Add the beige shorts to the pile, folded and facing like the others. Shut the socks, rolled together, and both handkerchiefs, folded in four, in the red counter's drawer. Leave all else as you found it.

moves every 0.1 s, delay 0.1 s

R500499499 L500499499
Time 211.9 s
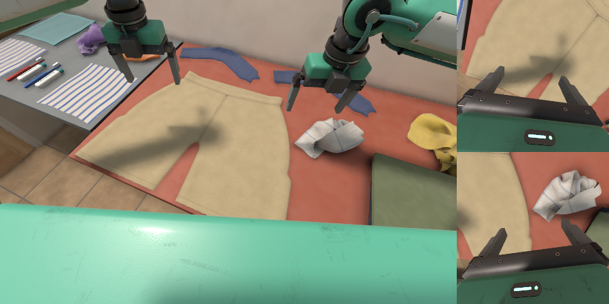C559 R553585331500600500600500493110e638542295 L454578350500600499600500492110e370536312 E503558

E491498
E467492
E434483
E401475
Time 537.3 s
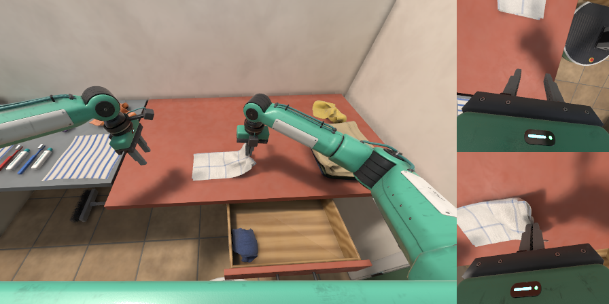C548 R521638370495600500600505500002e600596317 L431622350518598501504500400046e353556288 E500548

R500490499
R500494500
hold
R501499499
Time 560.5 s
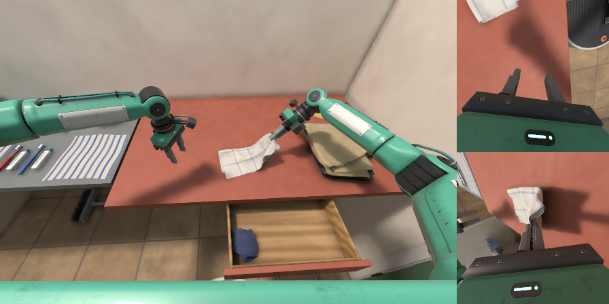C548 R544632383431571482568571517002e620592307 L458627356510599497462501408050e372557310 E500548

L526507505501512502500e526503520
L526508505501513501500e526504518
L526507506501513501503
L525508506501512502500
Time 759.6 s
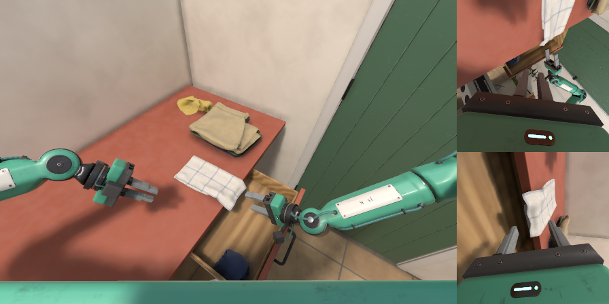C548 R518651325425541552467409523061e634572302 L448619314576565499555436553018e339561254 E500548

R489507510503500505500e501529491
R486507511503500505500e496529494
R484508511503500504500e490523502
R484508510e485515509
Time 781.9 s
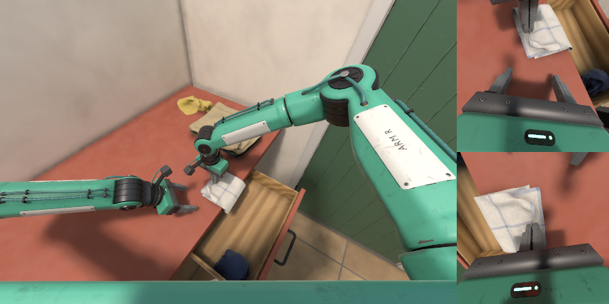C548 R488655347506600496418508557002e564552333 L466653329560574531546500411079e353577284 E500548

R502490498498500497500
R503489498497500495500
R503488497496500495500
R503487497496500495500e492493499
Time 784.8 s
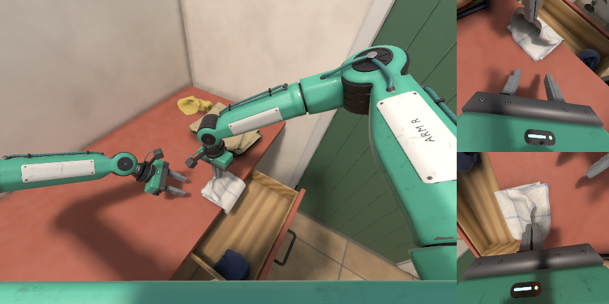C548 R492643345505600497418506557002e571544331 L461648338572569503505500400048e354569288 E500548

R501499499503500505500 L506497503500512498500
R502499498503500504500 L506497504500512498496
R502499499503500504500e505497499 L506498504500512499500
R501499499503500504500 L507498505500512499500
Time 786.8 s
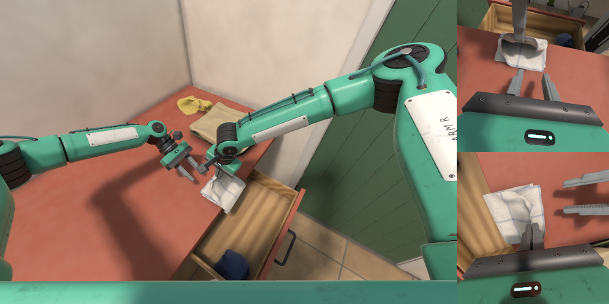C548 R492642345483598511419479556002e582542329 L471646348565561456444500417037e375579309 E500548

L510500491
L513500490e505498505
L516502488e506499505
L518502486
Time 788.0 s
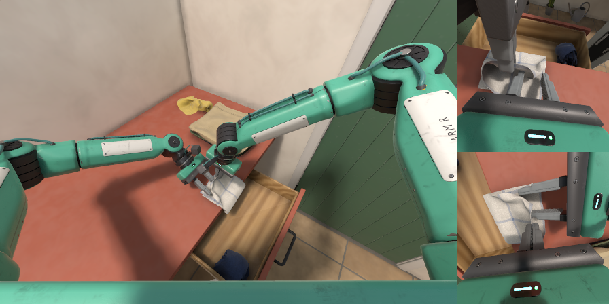C548 R492642345483598511419479556002e582542329 L487651335565561455443500418034e379582312 E500548

hold
hold
L499499498500500500495
L498499496500500501488
L498499495
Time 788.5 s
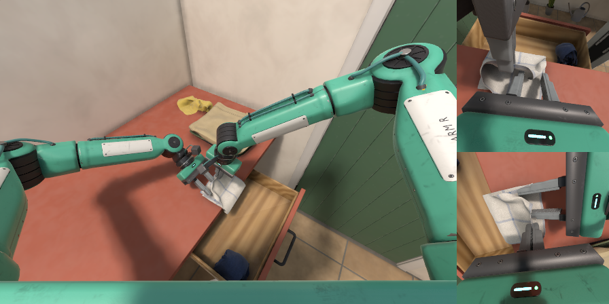C548 R492642345483598511419479556002e582542329 L487651335565561455444500417023e379582312 E500548

L498499496500500500492
L498500496
L498500496
hold
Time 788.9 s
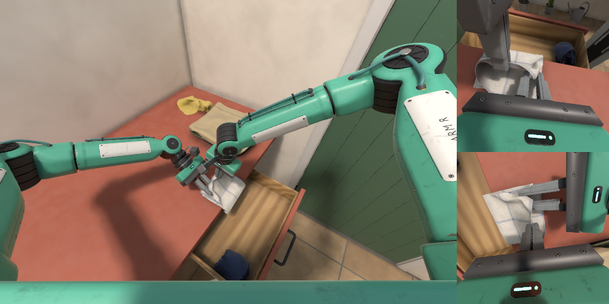C548 R492642345483598511419479556002e582542329 L486651334565561455444500417014e378582311 E500548

hold
L501499499500500500493
L501499499500500500493
L500499498500500500495
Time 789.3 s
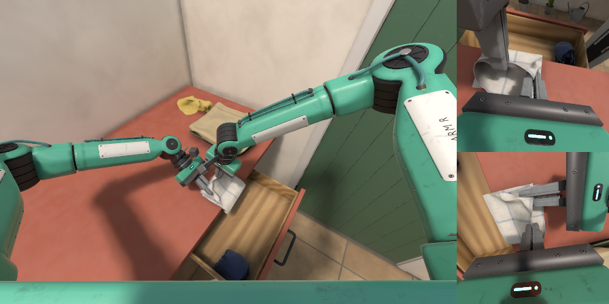C548 R492642345483598511420479556002e582542329 L485651333565561455444500417004e378582311 E500548

Le502497503
hold
hold
hold
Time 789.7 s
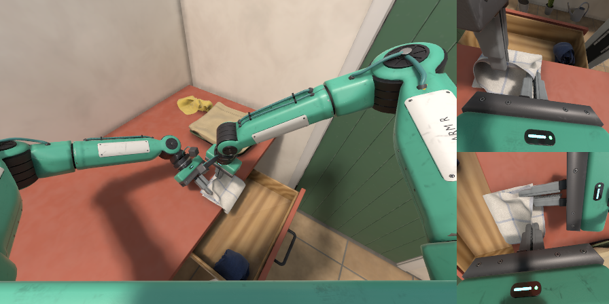C548 R492642345483598511419479556002e582542329 L485651333565561455444500417003e378581311 E500548

hold
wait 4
R501499499501500500510
R501499499501500500508
R501499499500500500500
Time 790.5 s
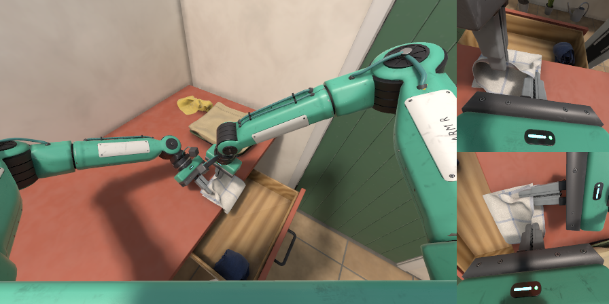C548 R492642345483598512419479556011e582542329 L485651333565561455444500417002e378581311 E500548

hold
R500499499500500500507
R500498499
R501494499
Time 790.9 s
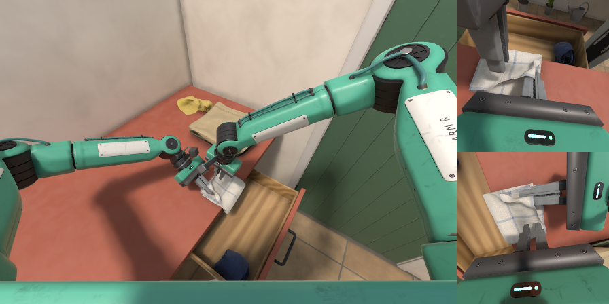C548 R492642345483598512419479556017e582542329 L485651333565561455444500417002e378581311 E500548

R503488498501500501500
R504487496501500502500
R505493495501500502500 L501499499
R507498492502500502493
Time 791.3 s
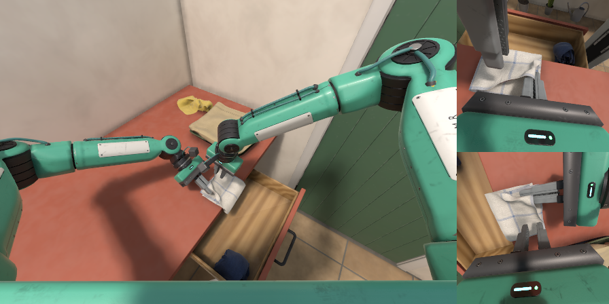C548 R493638344482598512420478555016e584540328 L485651333565561455444500417002e378581311 E500548

R509500490502500503500e511497497
R510500488502500504494
R511502487502500503500
R510507487502500502495
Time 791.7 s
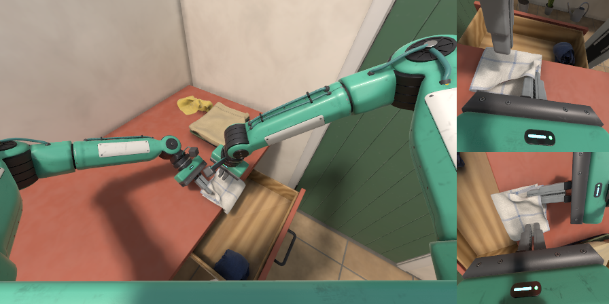C548 R495638341478597515421474555005e589538327 L485651333565561455444500417002e378581311 E500548

R509514487501500502500
R507519489
R505521493501500501500
R502520495
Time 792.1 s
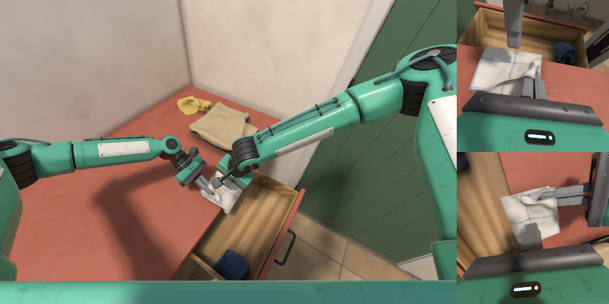C548 R499644336475595517422470554000e593543327 L485651333565561455444500417002e378581311 E500548

R501517497
R501513499
R501509499
R500506499
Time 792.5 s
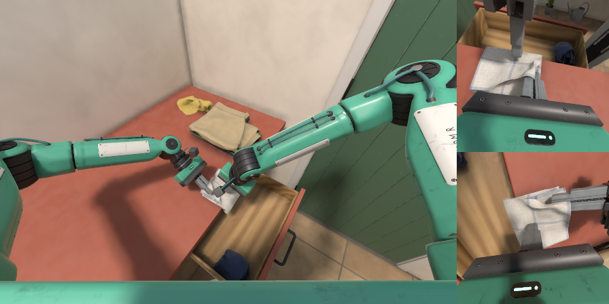C548 R500651335474595518422469554000e593549327 L485651333565561455444500417002e378581311 E500548

R500505499
R501504499
R501503499
hold
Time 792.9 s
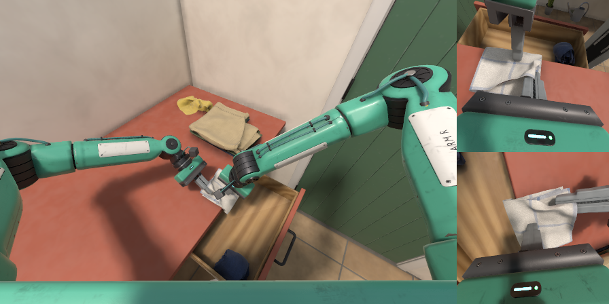C548 R500654335474595517422469554000e592551328 L485651333565561455444500417002e378581311 E500548

hold
hold
R500501500
R500502500
R500501499 L500499499500499501500
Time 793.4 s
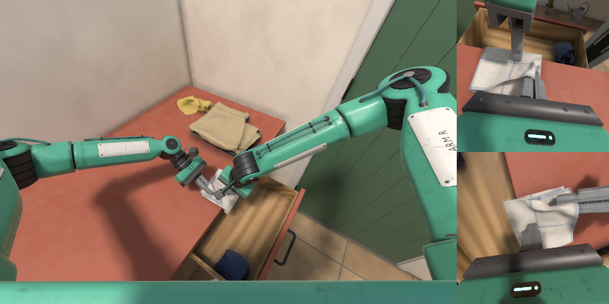C548 R500655335474595518422469554000e592552328 L485651333565561455444500417002e378581311 E500548

L500499499498498502500
L500498499497496503500
L500498500496495504500
L499498500494493505500
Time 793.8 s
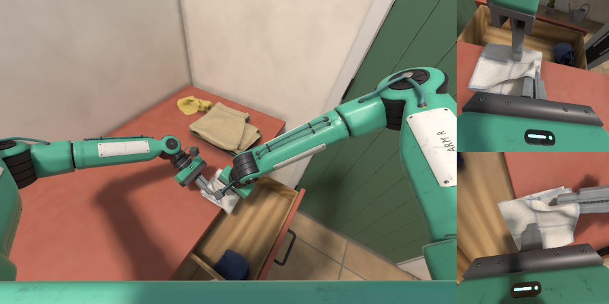C548 R500655335474595517422469554000e592552328 L485651333565562456446496416002e377580311 E500548

L499498500493492506500
L499498499493492506500
L499498499493492506500
L499498499493491506500
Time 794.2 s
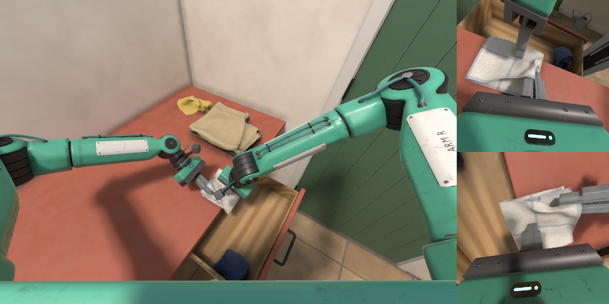C548 R500655335474595517422469554000e592552328 L484650333565563457457484411002e377578311 E500548

L499498499493491507500
L499499499493491507500
L499499499493492506500
L499499499493492506500e503492504
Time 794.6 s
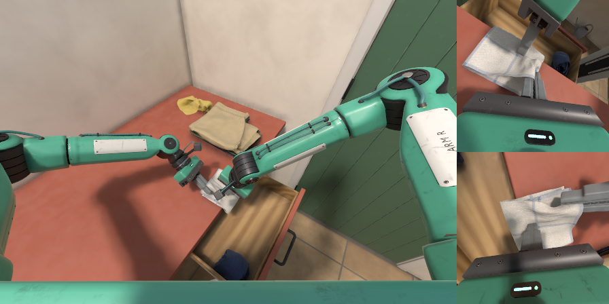C548 R500655335474595517422469554000e592552328 L484650333564565459471471409001e377575312 E500548

L498499499493491506500
L499499499493491506500
L499499499493492506500
L499499499492491506500
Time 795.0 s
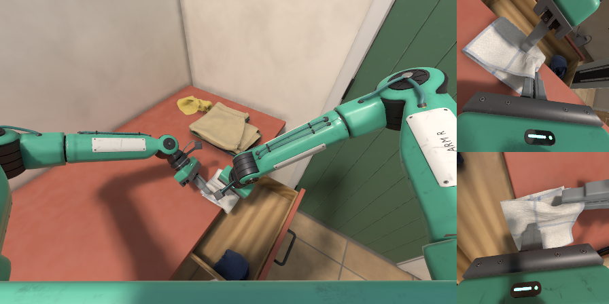C548 R500655335474595517422469554000e592552328 L483650333563567460486459410001e377572313 E500548

L499500499492491506500
L499500499493491505500
L499499499494491505500
L498499499493491506500e501492502
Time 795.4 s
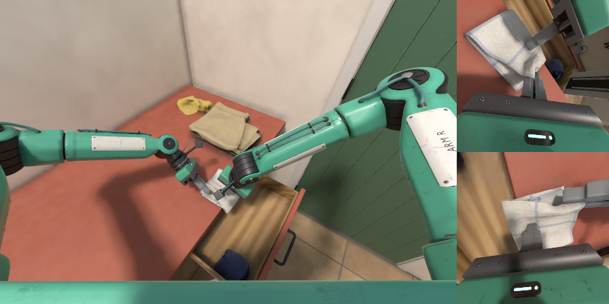C548 R500655335474595517422469554000e592552328 L482650334563567461502449414001e377570313 E500548

L499500499493491506500
L499500499493491505500
L499500499493491505500
L499500499493491506500
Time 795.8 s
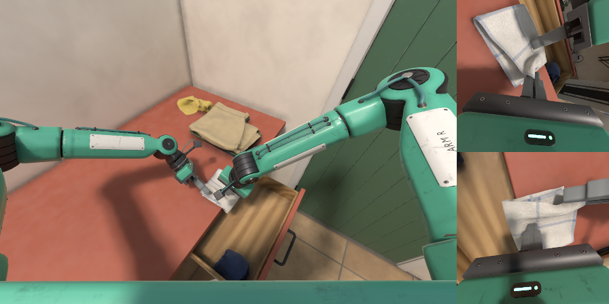C548 R500655335474595517422469554000e592552328 L482650333562569462518441421001e377567313 E500548

L499500499493491506500
L499500499493491505500
L499500499493491505500e499503499
L498501499493491505500
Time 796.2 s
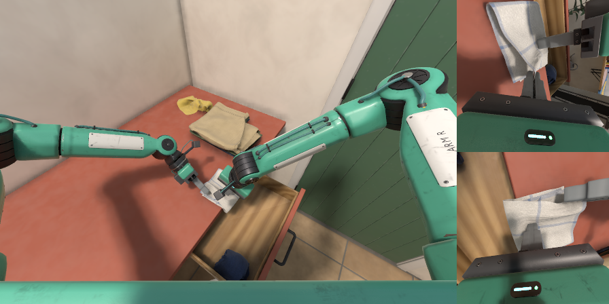C548 R500655335474595517422469554000e592552328 L481651333562570464533435431001e377565314 E500548

L498501499493491505500
L499500499493490505500
L499501499493490505500
L498502499492491505500e500501500
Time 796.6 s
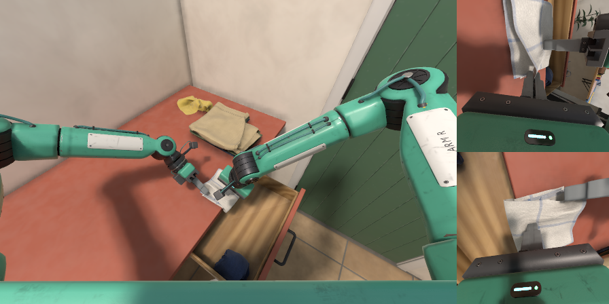C548 R500655335474595517422469554000e592552328 L480651333561571465547432444001e377564314 E500548

L498501499493491505500e498506498
L499501499494492504500
L499501499495493503500
L499501500496495503500
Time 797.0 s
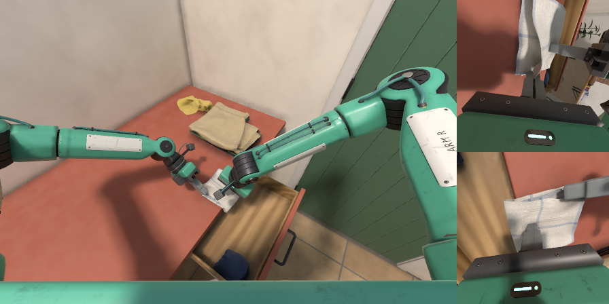C548 R500655335474595517422469554000e592552328 L479652333561572465558430458001e376565313 E500548

L499501500497497502500
L500500499499498501500
hold
hold
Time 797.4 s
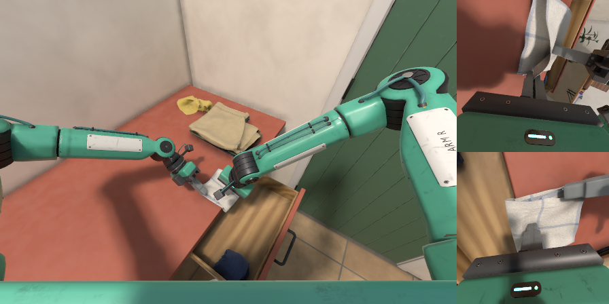C548 R500655335474595517422469554000e592552328 L479653333561572466562430465001e377565313 E500548

hold
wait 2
L500498499500500500510
L500497499500500500515
L501497499
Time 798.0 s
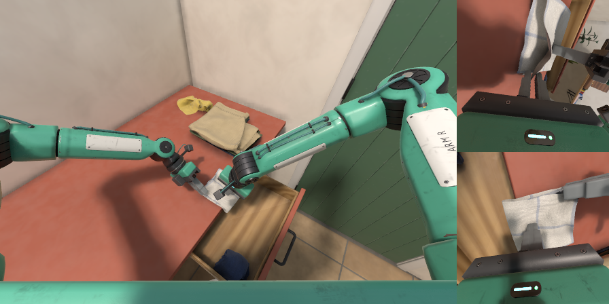C548 R500655335474595517422469554000e592552328 L479653333561572466562430465017e376564313 E500548

L500496500
L497494501
L494490503
L491487505
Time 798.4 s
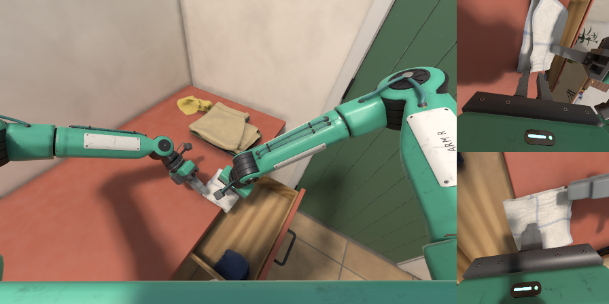C548 R500655335474595517422469554000e592552328 L478651334561572466562430465016e376564313 E500548

L488485506
L485482507
L485481507e494489495
L491487505e497491498
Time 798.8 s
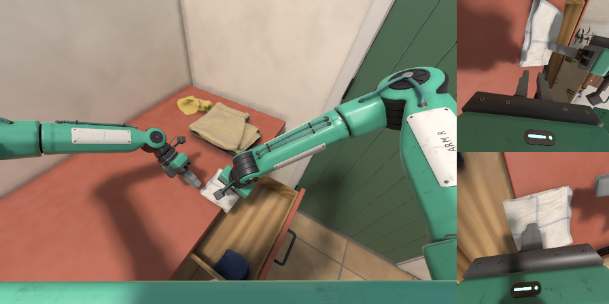C548 R500655335474595517422469554000e592552328 L472644337561572466562430464016e372561310 E500548

Re496497501 Le499498501
hold
hold
hold
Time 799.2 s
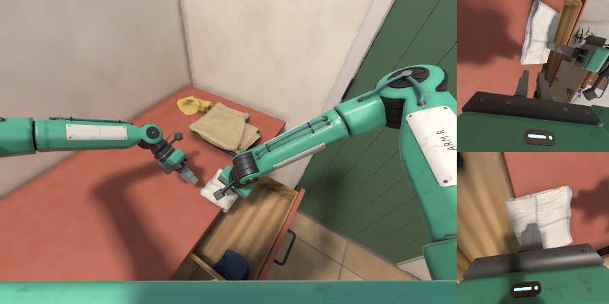C548 R500655335474595517422469554000e591551328 L471642338561572466562430465016e371559309 E500548

hold
hold
hold
hold
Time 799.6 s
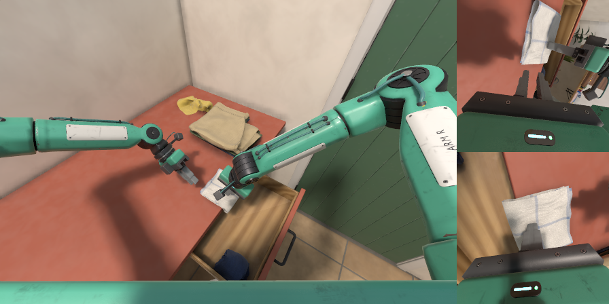C548 R500655335474595517422469554000e591551328 L471642338561572466562430465016e371559309 E500548

hold
hold
hold
R501493499501500501500
R502486498502500502510
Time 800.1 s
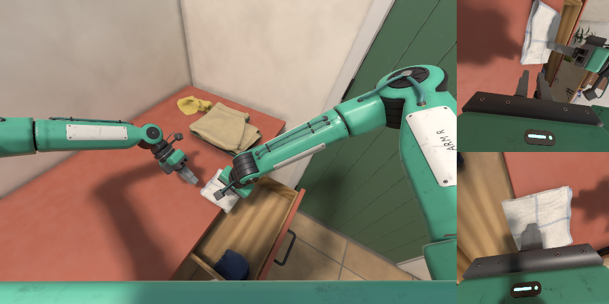C548 R500655335474595517422469554000e591551328 L471642338561572466562430465016e371559309 E500548

R504482498503500504508
R506482497504500506512
R509485495505500509500
R511490494507500510510
